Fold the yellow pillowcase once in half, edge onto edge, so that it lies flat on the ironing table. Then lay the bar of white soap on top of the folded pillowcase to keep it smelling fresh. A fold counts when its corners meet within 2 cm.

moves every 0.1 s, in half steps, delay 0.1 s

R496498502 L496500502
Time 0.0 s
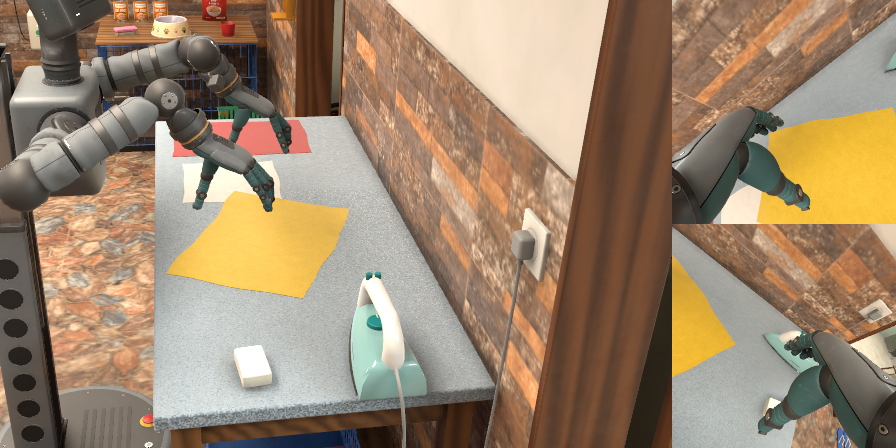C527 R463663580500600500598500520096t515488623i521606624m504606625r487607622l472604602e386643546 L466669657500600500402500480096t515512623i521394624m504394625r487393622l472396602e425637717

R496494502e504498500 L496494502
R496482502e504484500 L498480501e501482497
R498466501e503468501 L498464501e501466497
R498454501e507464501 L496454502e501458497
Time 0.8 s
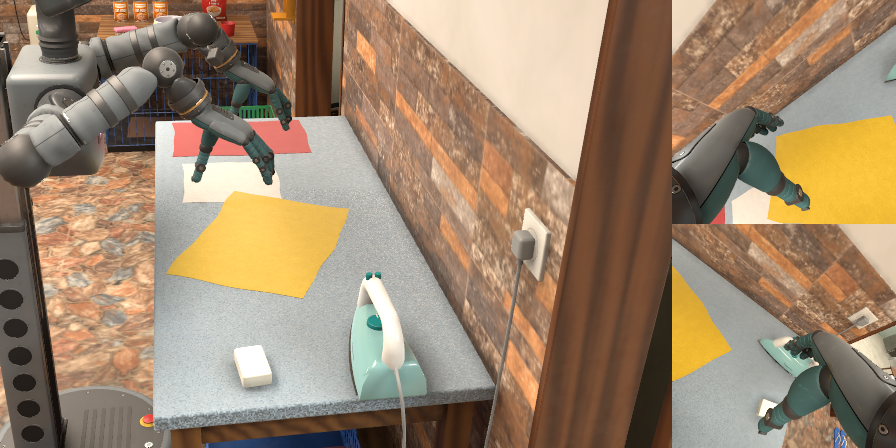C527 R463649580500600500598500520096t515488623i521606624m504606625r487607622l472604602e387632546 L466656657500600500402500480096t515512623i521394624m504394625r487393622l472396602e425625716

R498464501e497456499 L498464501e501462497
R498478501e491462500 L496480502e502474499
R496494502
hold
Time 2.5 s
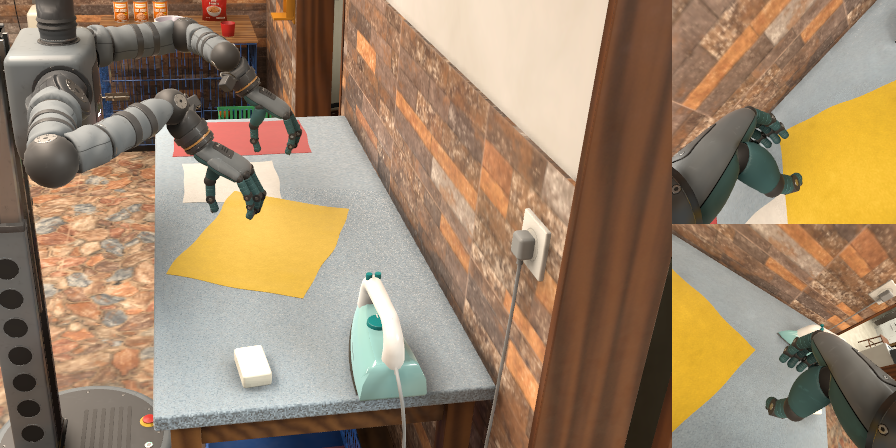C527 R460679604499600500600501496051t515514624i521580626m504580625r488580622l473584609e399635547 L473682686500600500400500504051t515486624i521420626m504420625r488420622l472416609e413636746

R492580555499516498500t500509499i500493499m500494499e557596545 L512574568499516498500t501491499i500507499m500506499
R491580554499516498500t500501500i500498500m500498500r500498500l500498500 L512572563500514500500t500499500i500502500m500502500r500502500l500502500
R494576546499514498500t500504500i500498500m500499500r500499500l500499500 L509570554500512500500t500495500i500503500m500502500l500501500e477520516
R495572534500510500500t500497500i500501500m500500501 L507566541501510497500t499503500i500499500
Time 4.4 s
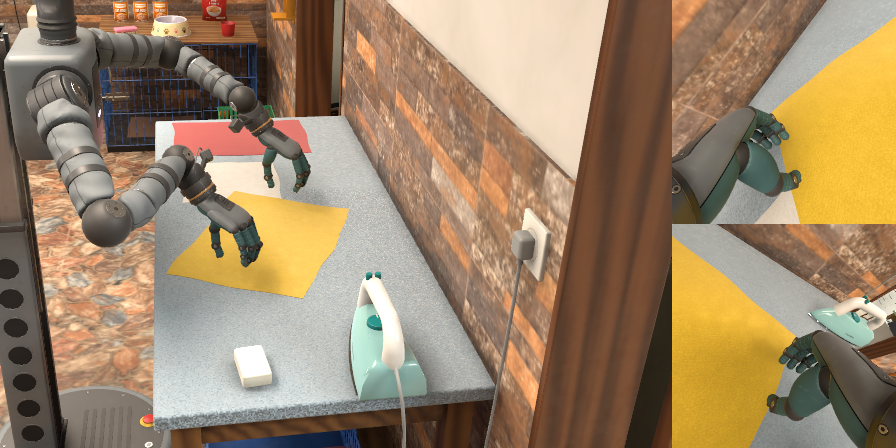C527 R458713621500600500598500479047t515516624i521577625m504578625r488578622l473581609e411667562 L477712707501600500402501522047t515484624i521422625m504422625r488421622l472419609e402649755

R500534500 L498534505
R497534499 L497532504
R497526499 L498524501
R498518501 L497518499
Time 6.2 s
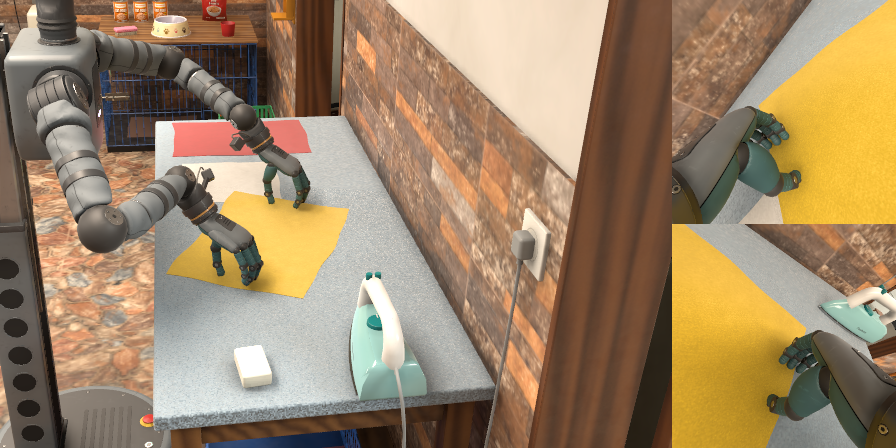C527 R458723621500600500598500479047t515516624i521577625m504578625r488578622l473581609e409670563 L477724708500600500402500521047t515484624i521422625m504422625r488421622l472419609e402655753

hold
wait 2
L497502499
R498504501 L497504499
R498506501
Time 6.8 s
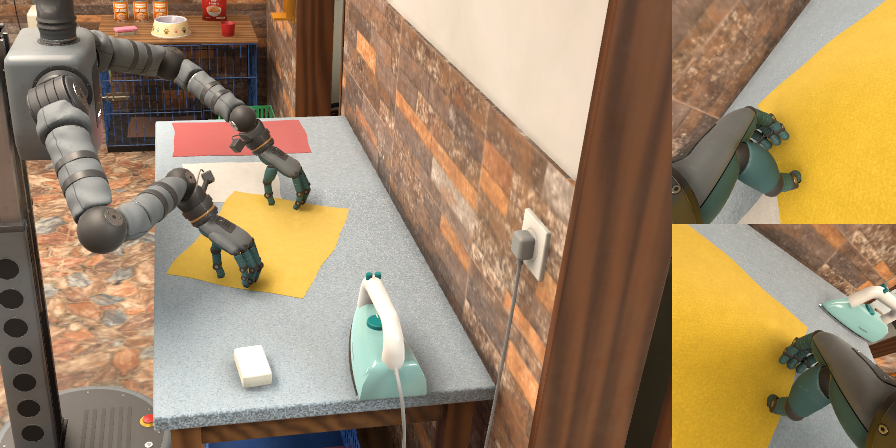C527 R458724621500600500598500479047t515516624i521577625m504578625r488578622l473581609e409671563 L477724708501600500402501521047t515484624i521422625m504422625r488421622l472419609e402655753

L497506499
Lm500499500
R497508499 L497508499
Rt501500501
Rt502500501m500501501 Lm500499501
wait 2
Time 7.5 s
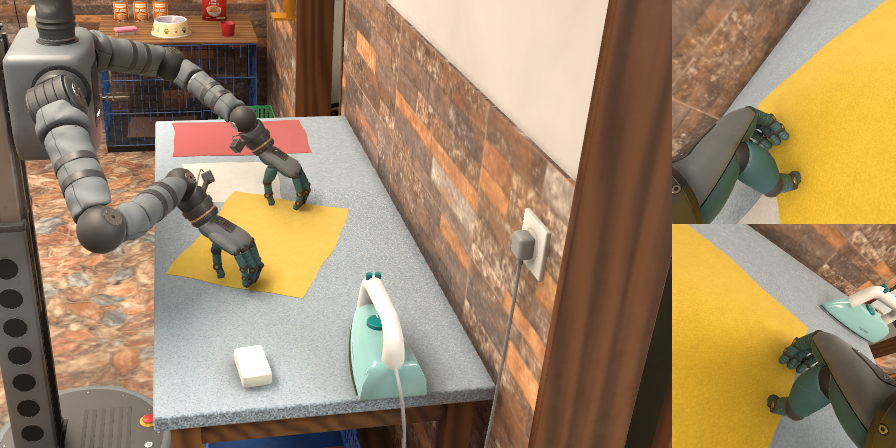C527 R458724621500600500598500479046t514516625i521577625m504578625r488578622l473581609e409671563 L477724708501600500402501521047t514485624i521423625m504423625r488421622l472419609e403655752

Rt502501500m500499500r500499500l500499500 Li500501500m500500501r500501500l500501500
R497508499t501505500i500496500m500495500r500495500l500495500 Lt501495500i500505500m500505500r500505500l500505500
R497506499 L496506502
R497504499i500496500m500495500r500495500l500495500 Li500505500m500505500r500505500l500505500
R497504499t501506500i500496500m500495500r500495500l500495500 L496504502t501495500i500505500m500505500r500505500l500505500
Ri500496500m500495500r500495500l500495500 Li500505500m500505500r500505500l500505500
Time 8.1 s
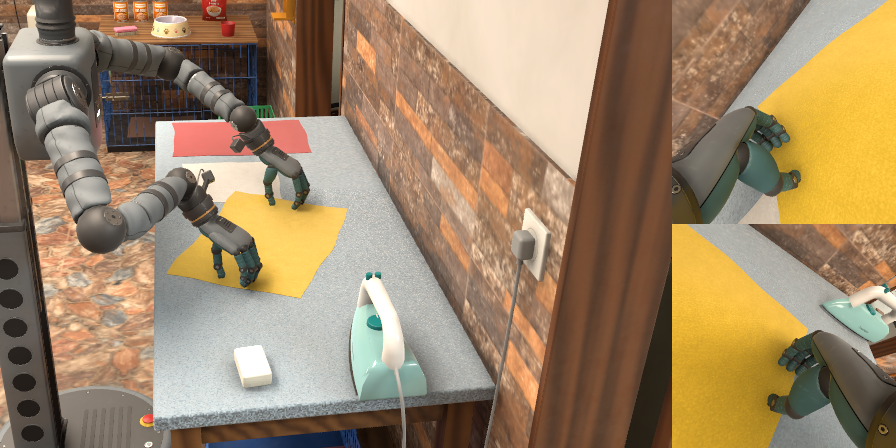C527 R458724621500600500598500479041t514518625i521574625m504573625r488574622l473576609e409671563 L477724708501600500402501521041t515483624i521427625m504427625r488426622l472424609e403655752

Rt501506499i500496500m500495500r500495500l500495500 Lt500495500i500505500m500505500r500505500l500505500
Rt501507499i500496500m500495500r500495500l500495500 Lt500495500i500505500m500505500r500505500l500505500
Ri500496500m500495500r500495500l500495500 Lt500495500i500505500m500505500r500505500l500505500
Rt500505500i500496500m500495500r500495500l500495500 Lt500495500i500505500m500505500r500505500l500505500
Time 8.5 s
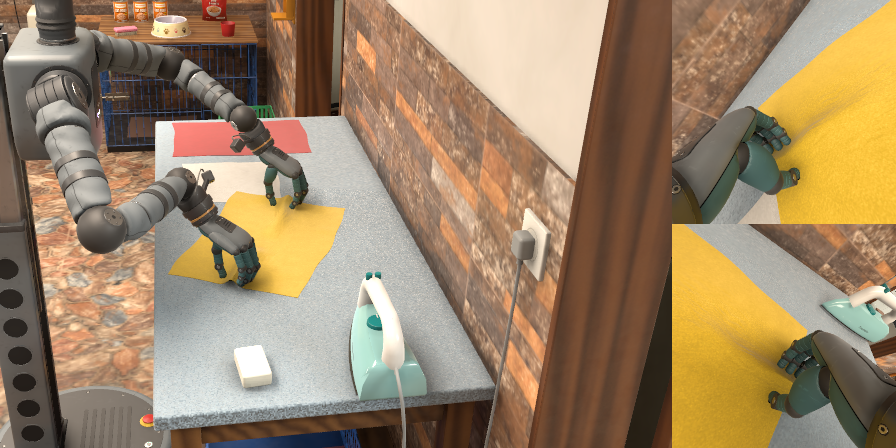C527 R458724621500600500598500479032t515522624i521569625m504568625r488568622l472570609e409671563 L477724707501600500402501521032t515480624i521433625m504433625r488432622l472430609e403655752

Rt500504500i500496500m500495500r500495500l500495500 Lt500494500i500505500m500505500r500505500l500505500
R497506499t500504500i500496500m500495500r500495500l500495500 Lt500494500i500505500m500505500r500505500l500505500
Rt500505500i500496500m500495500r500494500l500495500 Lt500493500i500505500m500505500r500505500l500505500
Rt501506500i500496500m500495500r500494500l500495500 Lt500493500i500506500m500505500r500505500l500505500
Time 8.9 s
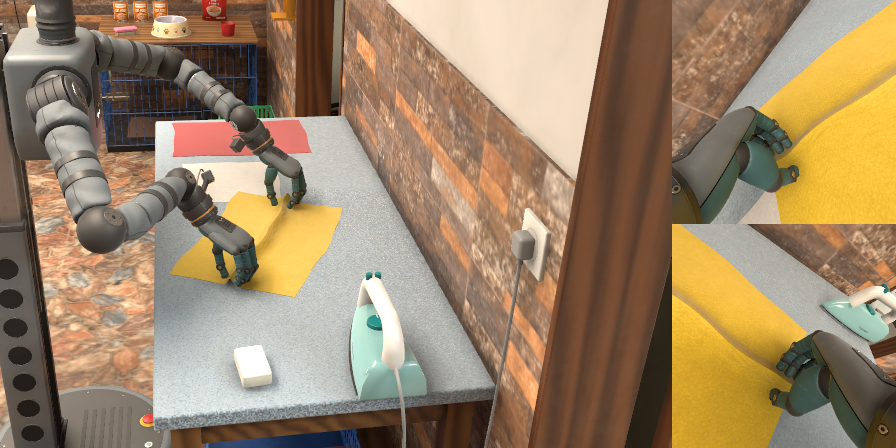C527 R458724621500600500598500479023t514524624i521564625m504562625r488561622l472563609e409671563 L477724707500600500402501521022t515476625i521439626m504439625r488438622l472437609e403655752

R499504498i500496500m500495500r500494500l500495500 Lt500492500i500506500m500505500r500505500l500505500
Rt501507500i500496500m500495500r500494500l500495500 Lt501492499i500506500m500505500r500505500l501505500
Rt500507500i500496500m500495500r500494500l500495500 Lt501492499i500506500m500505500r500505500l501506500
Rt500507500i500496500m500495500r500494500l500494500 Lt501492499i500506499m500505500r500505500l500506500
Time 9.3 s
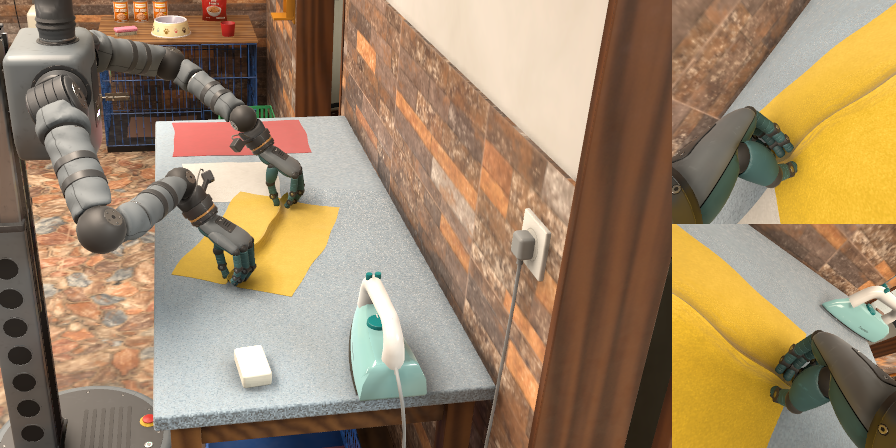C527 R458724621500600500598500479014t515528625i521559625m504556625r488554622l472557609e409671563 L477724708501600500402501521010t514470625i521445626m504445625r488444622l472443609e403655752

Rt500508499i500496500m500495500r500494500l500494500 Li500507499m500505500r500506500l500505500
Rt501508499i500496500m500495500l501495500 Lt500494500m500505500r500506500l500505500
Rt501508499i500496500m500495500 Lt500496499i500503499m500501500
Ri500495500 Lt501483495i499509497m500504498
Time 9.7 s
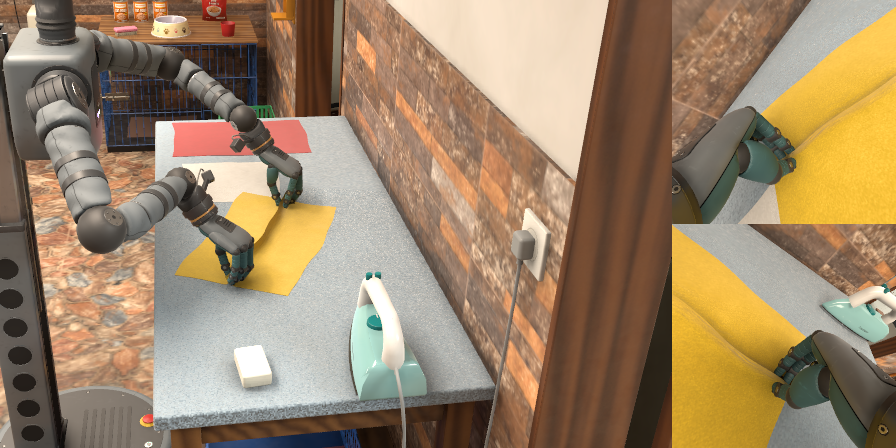C527 R458724621500600500598500479003t515534625i521554625m504550625r487547622l472550609e409671563 L477724708501600500402501521001t515466625i521450626m504450626r487451622l472449609e403655752

R496506497t500502500i500495500m500499500 Lt503472489i498515494m501507496
Ri500495499 Lt504466485i498518492m501509495
Rt501512497m500496498
Rt503523492i499490496m501493497
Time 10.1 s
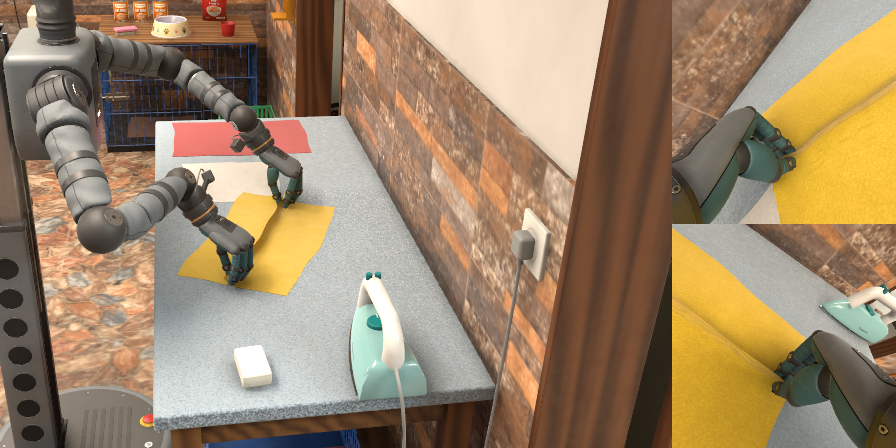C527 R458724621501600500598499479000t514535625i521550626m504549626r488547622l473549609e409671563 L477724708501600500402501521000t515464625i522450626m504450626r487453622l472451609e403655752

Rt504533486i498485493m501490495
R496506497t504534484i498484492m502489494
Rt504535484
Rm502490495
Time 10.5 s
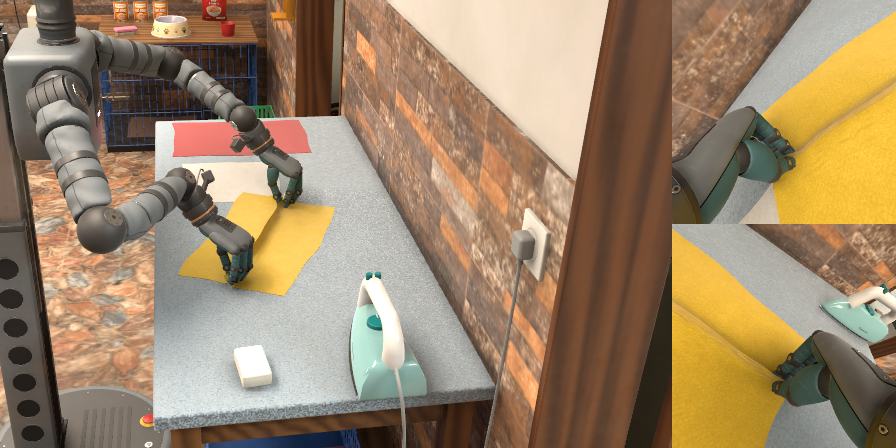C527 R458724621500600500598500479000t515536625i523549625m503549626r488547622l473549609e409671563 L477724707501600499402501521000t515464625i520450625m505450626r487453622l472451609e403655752

hold
hold
Rt503533485
R498504501 L496504502
R498478501 L496478502
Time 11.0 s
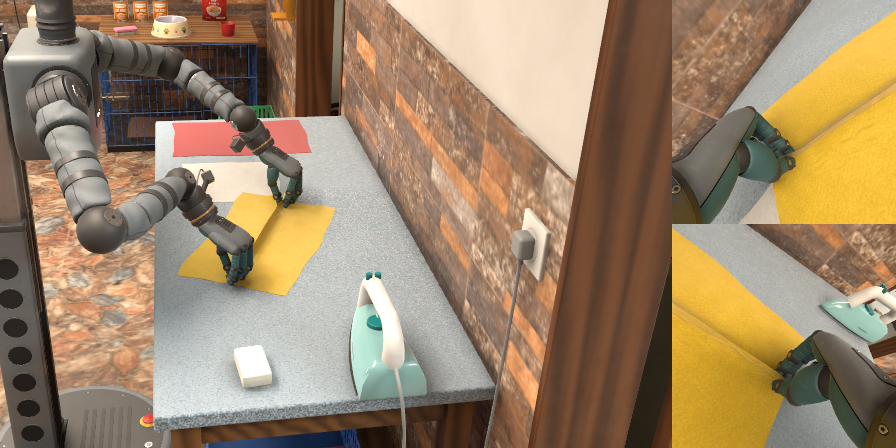C527 R458724621500600499598499479000t516537625i522551626m507549626r488547622l473549609e409671563 L477724707501600499402501521000t515464625i520450625m505450626r487453622l472451609e403655752

R503444501502498499500 L496444502500498500500
R523430497500494496500 L504428498500494496500
R542438494499488494500 L506438495501488493500
R560452494500484491500 L512452494501484493500
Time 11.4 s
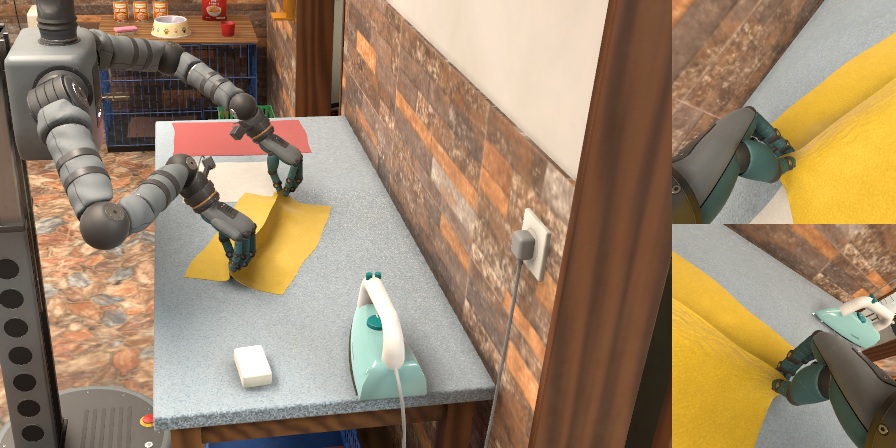C527 R461715621501600500598499481000t516537625i522551626m507550627r488546622l473549609e411668562 L478715707502600500402502519000t515464625i520450626m505450626r487453622l472451609e402652754

R571464493502482490500 L514464493500482491500
R573470494502482490500 L515470490502482490500
R573470494501482488500 L513472491502480490500
R573470494501480488500 L513470491499480489500
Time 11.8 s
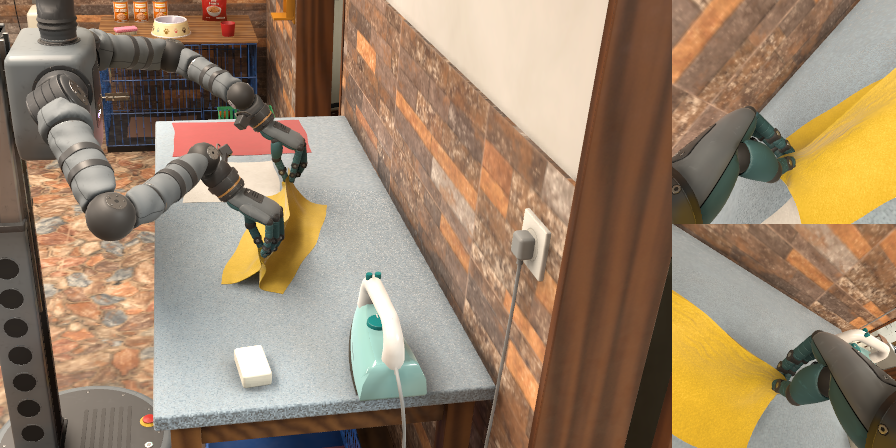C527 R476706620508600501600492494000t516537625i522551626m507550627r488546622l473549609e414663561 L481706706508600501401508506000t515464625i520450626m505450625r487453622l472451609e404650753

R571470493501480488500 L513472491500482491500e519496484
R571470493501482488500 L514474493502482490500e521494483
R573470494501482488500e525490514 L514472493502480490500
R572472495500482491500e529488517 L513472491500482491500
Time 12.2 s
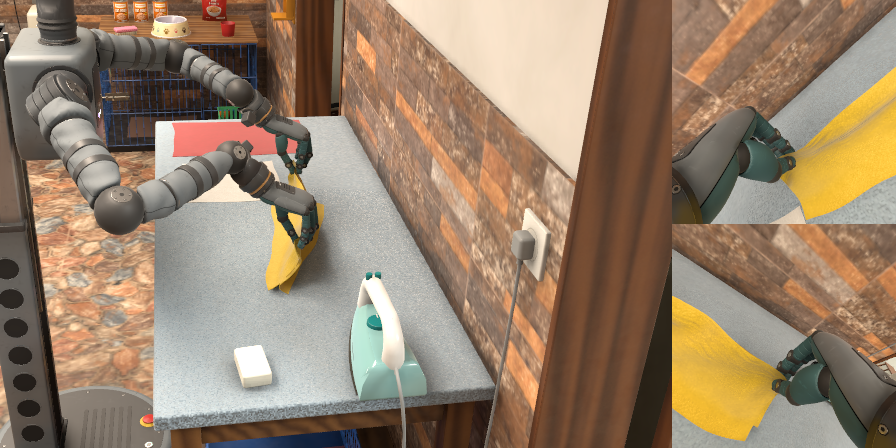C527 R493700619516599503598484509000t516537625i522551626m507550627r488546622l473549609e417661563 L485700704516599503402516491000t515464625i520450626m505451625r487453622l472451609e407650750

R569472494500482491500 L514474493500482491500
R561476496502484490500 L512476494500484491500
R554478495500486491500 L511476495500486491500
R543480496500488491500 L507482496501488493500
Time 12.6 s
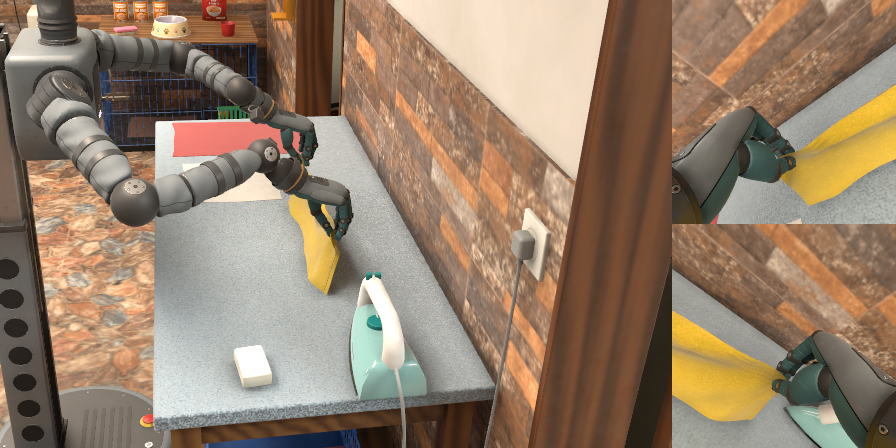C527 R509694618521598506595478522000t516537625i522551626m507550627r488546622l473549609e423658566 L489694702522597506405523478000t515464625i520450626m505451625r487453622l472451609e411649746

R533484499501490493500 L504486496500490496500
R518490500500494496500 L502492499501494497500
L498496501
R498498501
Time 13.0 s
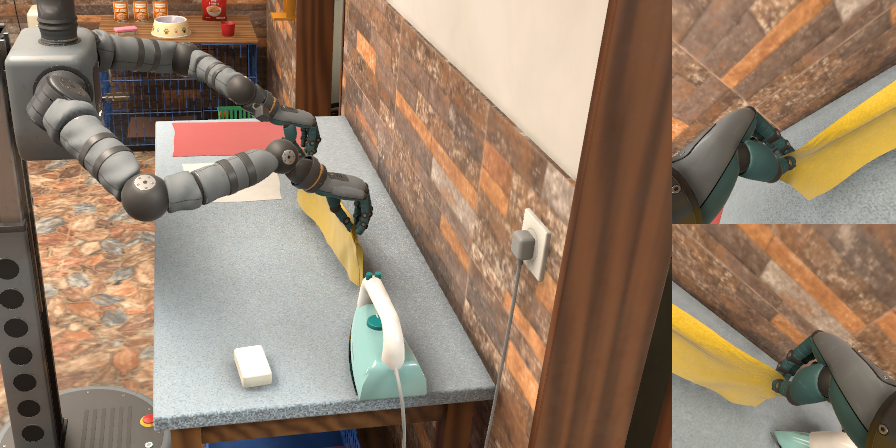C527 R518690617525596508592474529000t516537625i522551626m507550627r488546622l473549609e427657569 L491691701525596508408526471000t515464625i520450626m505451625r487453622l472451609e413649744

hold
hold
hold
R496500502 L497500504
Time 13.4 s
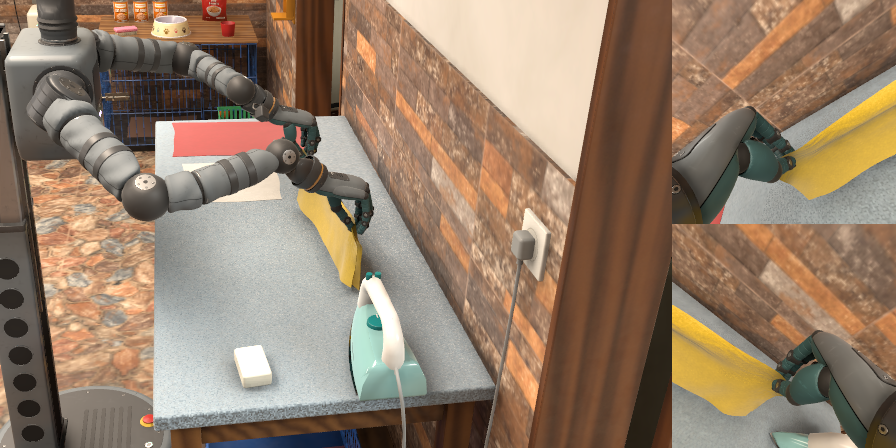C527 R518690617525596508592473529000t516537625i522551626m507550627r488546622l473549609e427657569 L491691701525596508408526471000t515464625i520450626m505451625r487453622l472451609e413649744

R495500503 L496502504
hold
hold
hold
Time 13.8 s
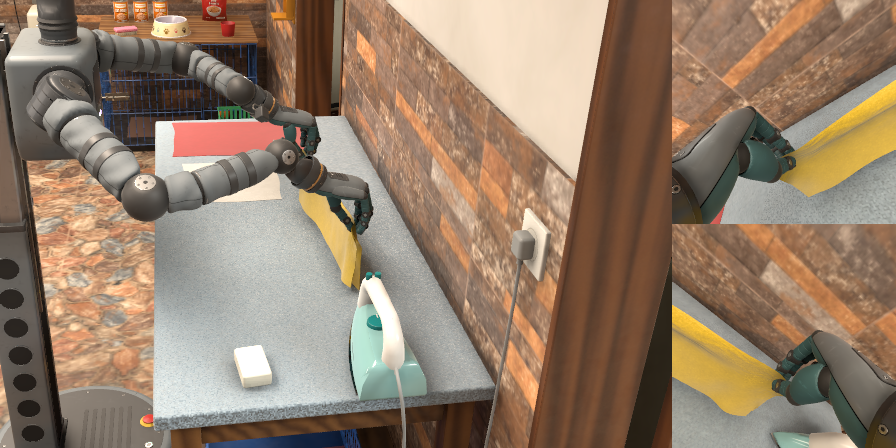C527 R518691617525596508592473529000t516537625i522551626m507550627r488546622l473549609e427658569 L491691701525596509408526471000t515464625i520450626m505451625r487453622l472451609e413649744

hold
hold
hold
hold
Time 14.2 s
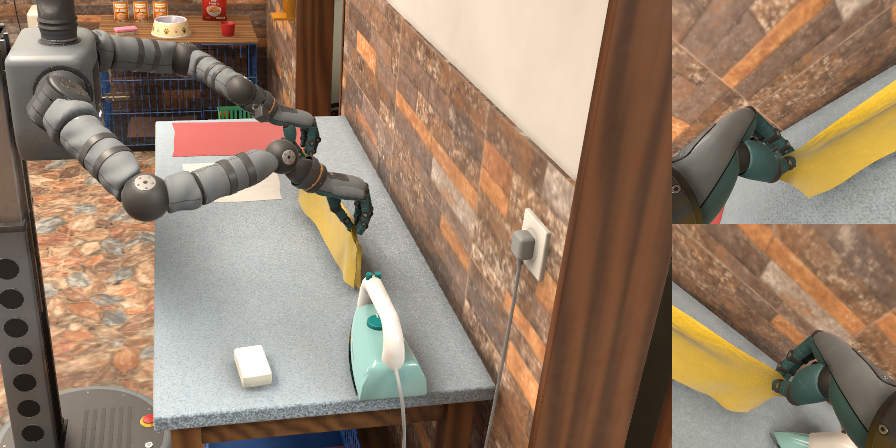C527 R518691617525596508592473529000t516537625i522551626m507550627r488546622l473549609e427658569 L491691701525596509408526471000t515464625i520450626m505451625r487453622l472451609e413649744

hold
R467518492500500496500 L467518492500500496500
R436538481502500490500 L437536482502500490500
R426542477504500489500 L427542479504500489500
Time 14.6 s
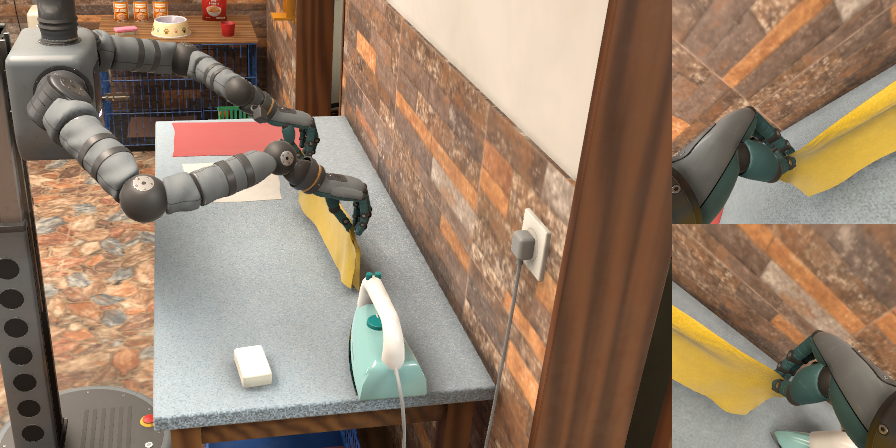C527 R515692616527596508592472529000t516537625i522551626m507550627r488546622l473549609e424658567 L488693701526596508408528471000t515464625i520450626m505451625r487453622l472451609e412651745

R427542479504500489500 L428542478504500489500e487530500
R430544481504500489500 L431544479504500489500
R432544481504500489500 L432544481504500489500
R432546481504500489500 L432546481504500489500
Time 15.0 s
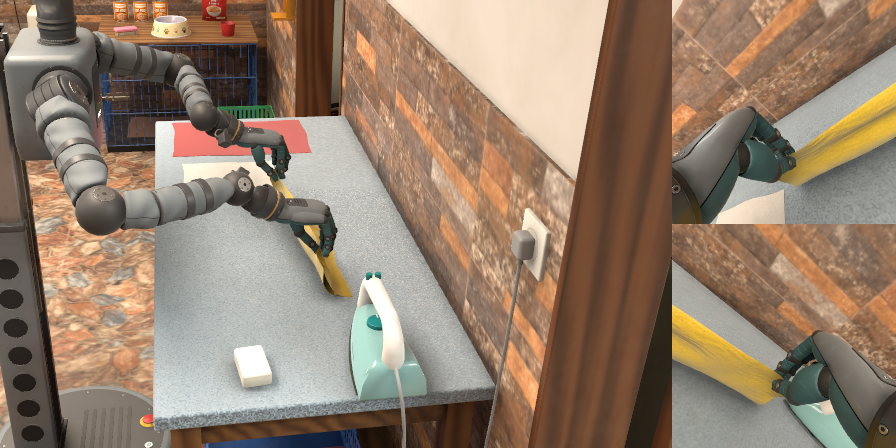C527 R500702611535593511589463528000t516537625i522551626m507550627r488546622l473549609e409658556 L473702695535593511411536472000t515464625i520450626m505451625r487453622l472451609e408658746

R430548481504500489500 L432548481504500489500
R434550484504500491500 L435548481503500492500e487538484
R438548484503500492500 L440546483503500492500e488534481
R445544485503500492500 L448540486503500492500e488534481
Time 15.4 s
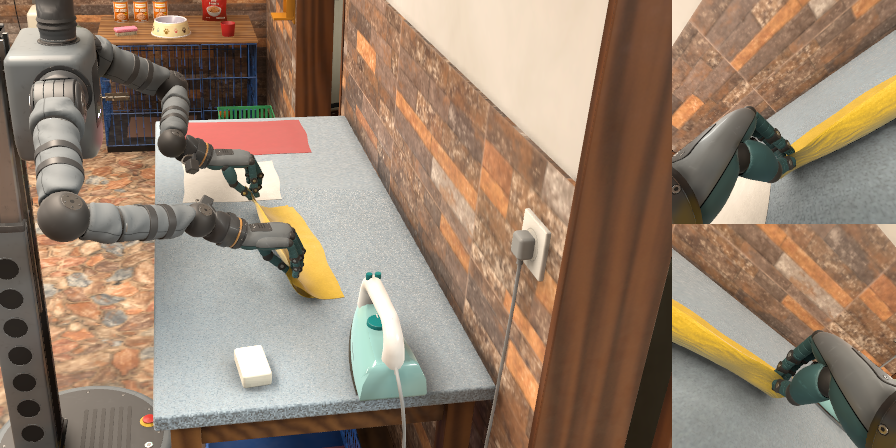C527 R486712607543589514585455527000t516537625i522551626m507550627r488546622l473549609e396660552 L459712691542590514414544473000t515464625i520450625m505451625r487453622l472451609e404668743

R452538489501500493500 L454534489503500492500
R462530490500500496500 L464528491502500495500
R471520492500500496500 L474522493501500497500
R484512495 L485512496
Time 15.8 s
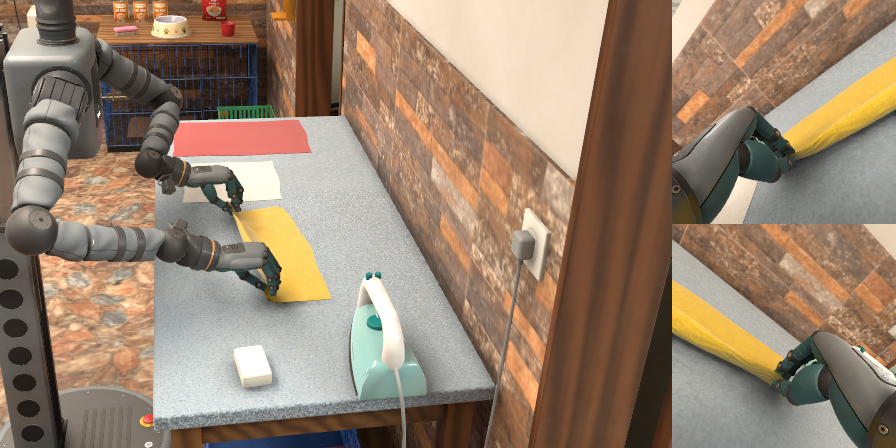C527 R476720604547587515583450526000t516537625i522551626m507550627r488546622l473549609e382667553 L449720688547587515417549474000t515464625i520450625m505451625r488453622l472451609e401675739

hold
L498500501500500500500
hold
hold
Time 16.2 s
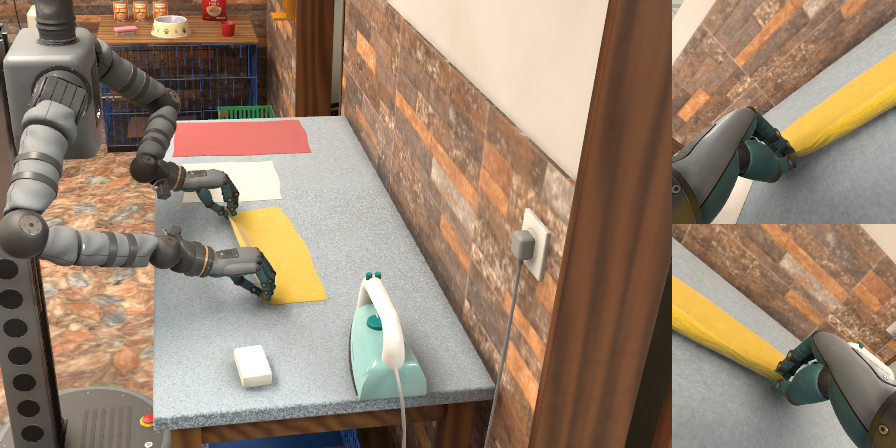C527 R474722603548586515582449526000t516537625i522551626m507550627r488546622l473549609e379669554 L447722687548587515417550474000t515464625i520450625m505451625r488453622l472451609e401676739

hold
R494498501t503532486i498484493r500501500l499501500 L495500503t503469486i499518492m500507496r500499500l500499500
R491498500499500503500t501517493i499496498m497498497r499511501l497509502 L492500502499500503500t502483493i500505498m499496500r499492501l497491502
R491500500498500505500t500492499i501517501m497518499r498529503l497525502 L491498500t500507499i501483502m499480502r498476502l497477502
R491498500498500505500t499474500i502529501m499526499r499535501l500532500 L490498498497500504500t500524500i500471501m500469502r499468500l499470500
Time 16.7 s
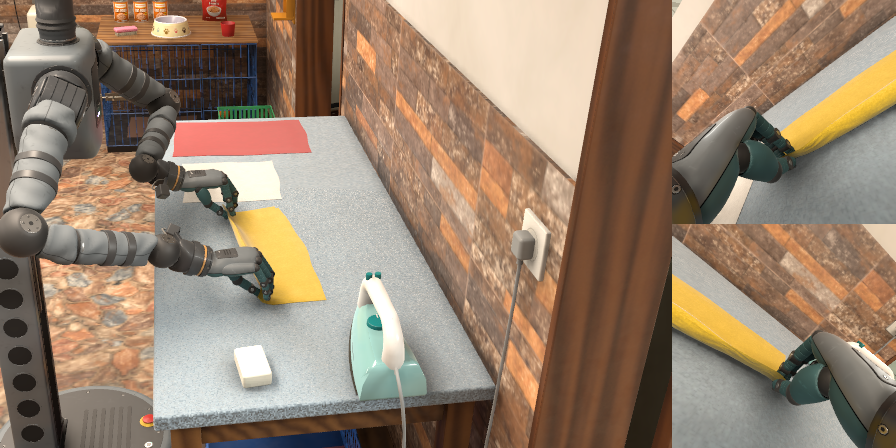C527 R473722603547587514583451526000t516538625i519553626m506551627r487552623l471554611e379668554 L447722687546587515417549474000t515464625i521449626m504448625r487449622l471447611e401676739

R488496499498500505500t499469500i501526500m499527500r500525499 L489500496498500505500t500530500i500472499m501475499r500476499
R485498496498500505500t499478500i500516499m500515499r502511497 L486498498497500508500t500521500i500483498m501487498r502489498l502487499
R481500494497500508500t500489499i500507498m499509499r501503498l502506499 L480498496496500511500t500511500i500491499m500493499r501493499l502492499
R477502494497500513500t500492499i500503499l501503499 L478500496496500511500t499507500i500496500m500496500l502495499
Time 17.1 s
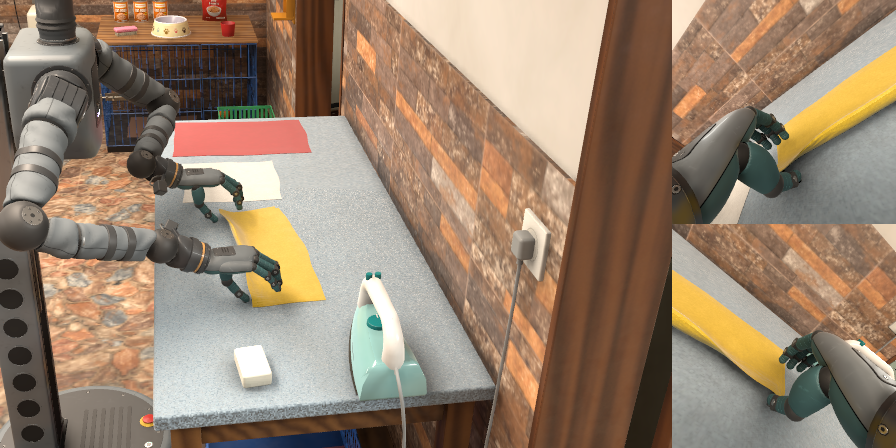C527 R471721602543589513585455527048t515516624i521580626m504579625r487581622l472582610e381664552 L444721686542590513414544473049t516485624i521421625m504421625r487422622l471419610e400677739

R477500494496500513500t500492500e522456482 L477500494496500511500t499506500e504498498
R479496495495500512500t500492500r500501500e521456485 L480496496496500511500t499506500
R487474496497500508500e524444486 L487474502497500508500
R495448498498500505500t500497500e524434486 L495450507498500505500t501500500
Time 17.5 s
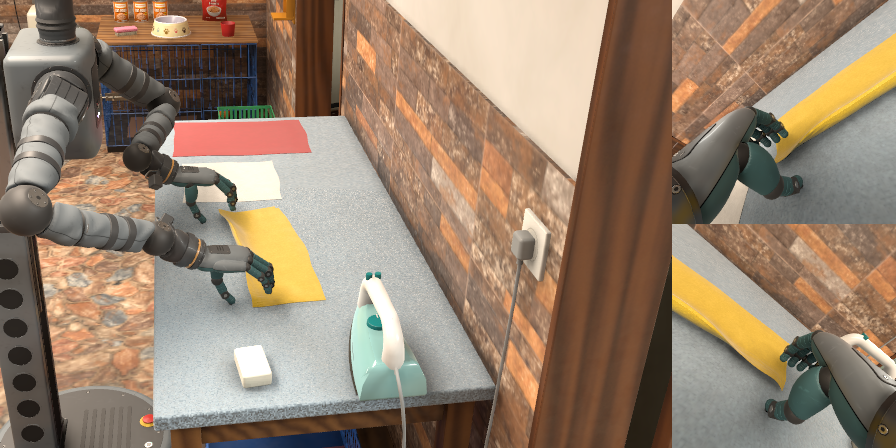C527 R466721600535593511589464528059t515508624i521582625m504582625r487582622l472585609e384655548 L439720685534593511411536472059t515491624i521418626m504418625r487417622l473415609e400676739

R499440503496500506500t500503500e522440491 L497442517499500507500t501497500
R503444505496500511500e513460495 L497446526496500511500
R507446505496500513500e504476496 L497448533496500513500
R507444505495500516500t500502500e506488499 L495446538496500518500t500499500
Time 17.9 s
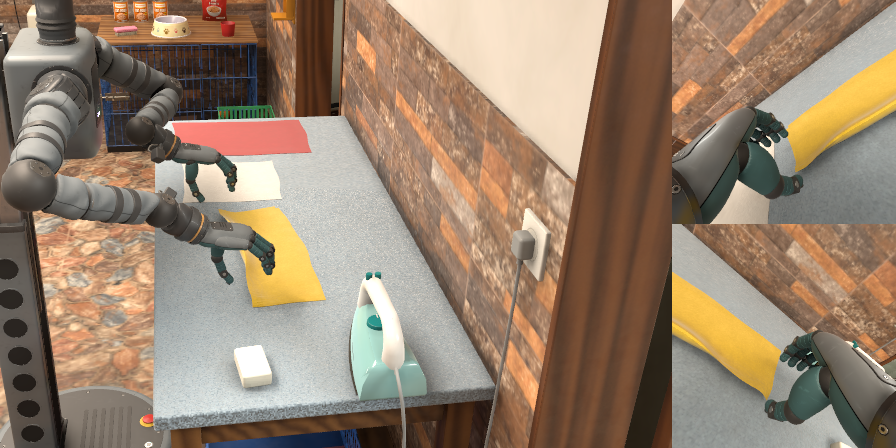C527 R467708601528596509591471528058t515509624i521582625m504582625r487583622l472585609e388643546 L439708689528596509409529471057t515490624i521418626m504418625r487417622l473415609e401671744

R504448504496500518500 L496450536496500518500
R499470503 L497472521
R496490502499498503500 L499492507
hold
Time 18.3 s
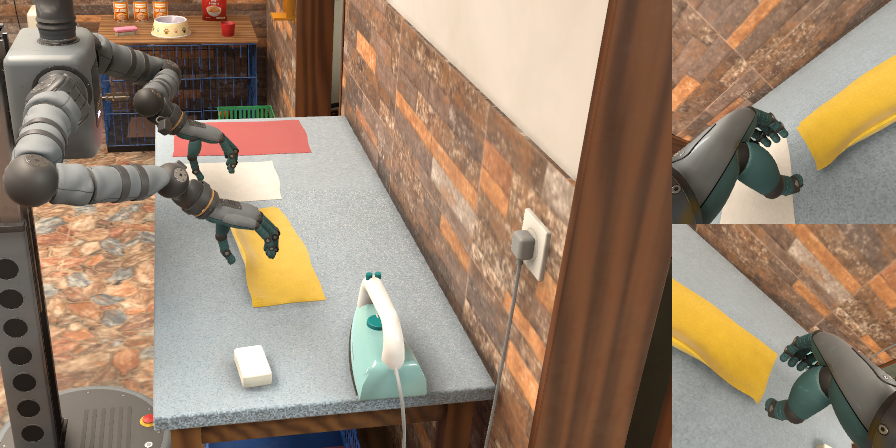C527 R467700601519598506594480529057t515511624i521582625m504582625r487583622l472585609e389641546 L438700695518598506406520471057t515489624i521418626m504418625r487417622l473415609e399663751

hold
R498500501
Ri500501500m500501500r500501500l500501500
R503496467499500503500t500494500i500507500m500507500r500507500l501504500
R510494423497500508500t500488500i500512500m500512500r500512500l500508499e460530500
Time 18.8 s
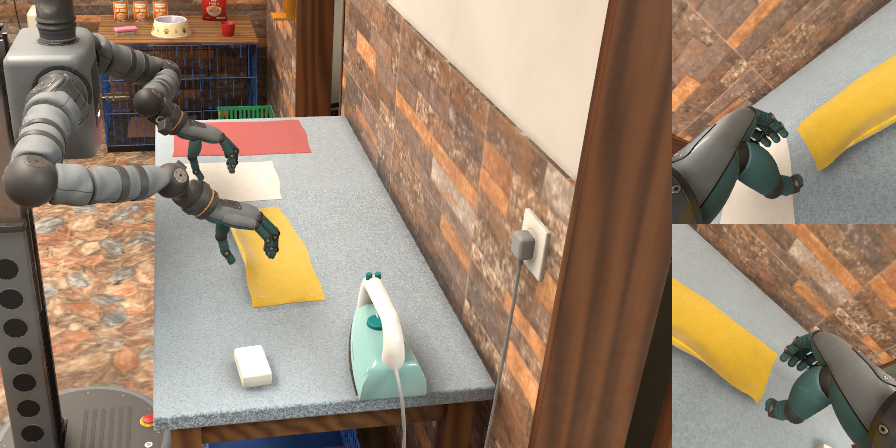C527 R467700601519598506593480530057t515511624i521582625m504582625r487583622l472585609e389641546 L438700695519598507406520471057t515489624i521418626m504418625r487417622l473415609e399663751

R511494398496500511500i500511500m500511500l500507498e459538503
R510494396496500509500l500506498e471536505
R510494396496500509500l500504499e488530506
R513494397496498511500e506516504
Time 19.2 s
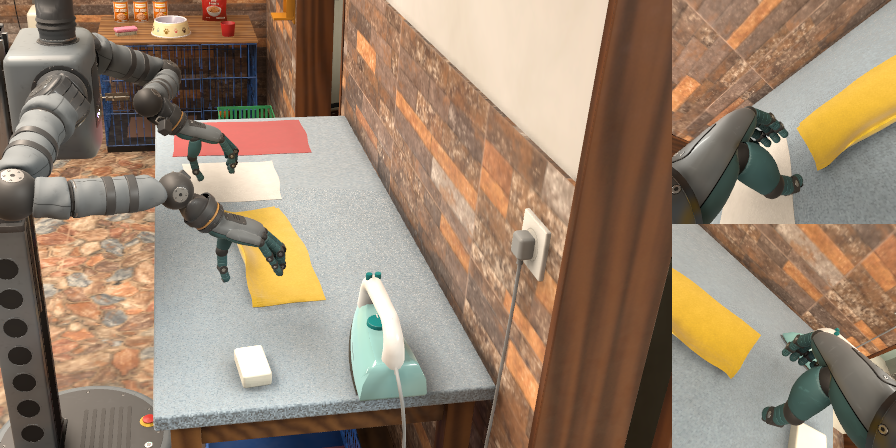C527 R470699581512599504595487529080t515500624i521594625m504594625r487594622l473592608e380648546 L438700695519598507406520471057t515489624i521418626m504418625r487417622l473415609e399663751

R513494397496498511500e518498500
R513494397496500509500e523484497
R511506402496500509500e534474496
R509522415496500509500
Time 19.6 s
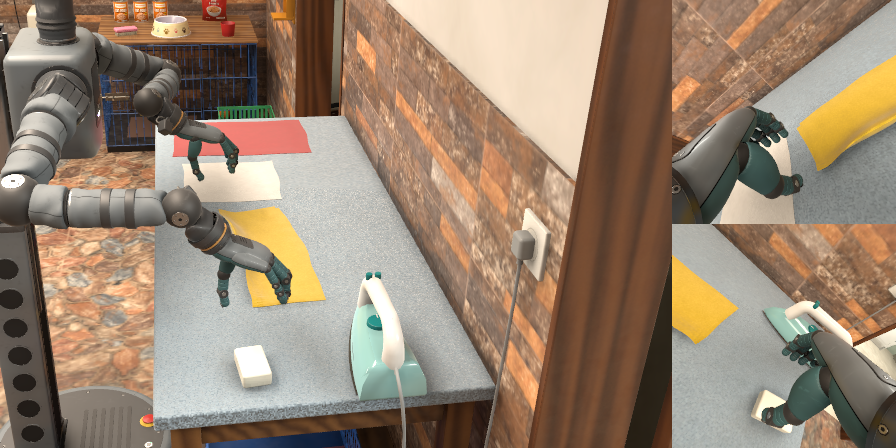C527 R473698557504600502595495530081t515499624i521594625m504595625r487595622l473595607e383649546 L438700695519598507406520471057t515489624i521418626m504418625r487417622l473415609e399663751

R507538443 L496500502498500501500
R502550477
R497540495
hold
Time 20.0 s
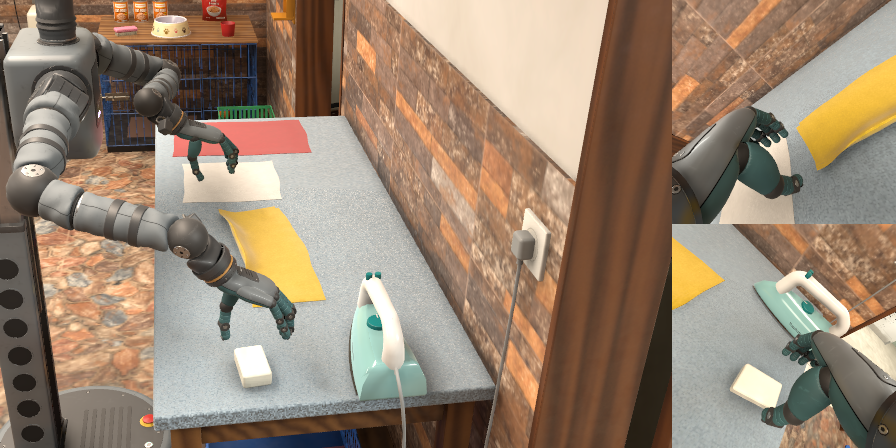C527 R475707544500600501595500530081t515499624i521594625m504595625r487595622l473595607e389645546 L438700695518598506406519471057t515489624i521418626m504418625r487417622l473415609e399663752

hold
hold
hold
hold
R496496504
